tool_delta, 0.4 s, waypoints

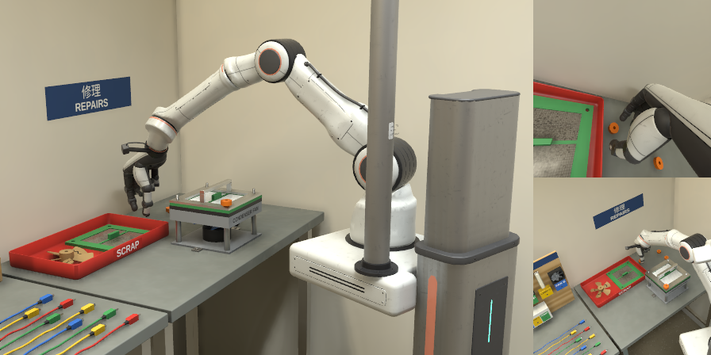R -374 548 1971, 1 100 0, -60 1 80, 30, tips 21 31 176, 22 103 178, 9 62 105, -14 57 94, -31 56 85. Base. Camera 605, 0 23 97, 100 0 0

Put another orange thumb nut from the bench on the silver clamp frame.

R503513511498501493499t500500500i500500500m500500500l500500500 B500500500
